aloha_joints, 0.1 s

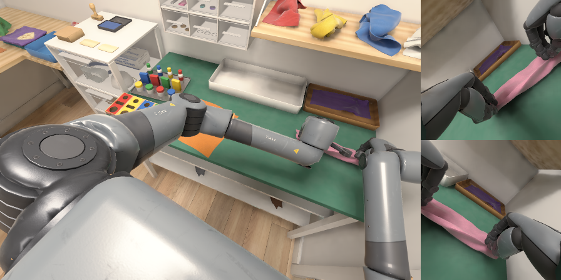R joints 14 19 -12 98 8 -63 20, 637 -252 57, 14 0 -99, 99 0 14, 0, tips 16 50 120, 24 54 124, 6 56 125, -13 49 121. L joints 58 20 -78 82 16 -70 87, 625 -78 56, 13 0 -99, -99 1 -13, 0, tips 16 -37 123, 24 -51 125, 6 -48 125, -13 -48 121. Torso joints 589. Base. Camera 111 37 612, 48 29 -83, 52 -85 0
[1.013, 0.342, -1.355, 1.428, 0.274, -1.225, 1.515, 0.00, 0.016, -0.037, 0.123, 0.024, -0.051, 0.125, 0.006, -0.048, 0.125, -0.013, -0.048, 0.121, 0.236, 0.337, -0.211, 1.713, 0.140, -1.108, 0.357, 0.00, 0.016, 0.050, 0.120, 0.024, 0.054, 0.124, 0.006, 0.056, 0.125, -0.013, 0.049, 0.121, 0.589, 0.000, 0.000, 0.000]

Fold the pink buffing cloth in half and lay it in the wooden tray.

[1.013, 0.340, -1.356, 1.425, 0.274, -1.223, 1.515, 0.00, 0.022, -0.072, 0.105, 0.022, -0.028, 0.113, 0.006, -0.036, 0.118, -0.013, -0.049, 0.121, 0.236, 0.337, -0.211, 1.713, 0.140, -1.107, 0.357, 0.00, 0.022, 0.073, 0.106, 0.022, 0.035, 0.115, 0.006, 0.044, 0.119, -0.013, 0.049, 0.121, 0.589, 0.000, 0.000, 0.000]
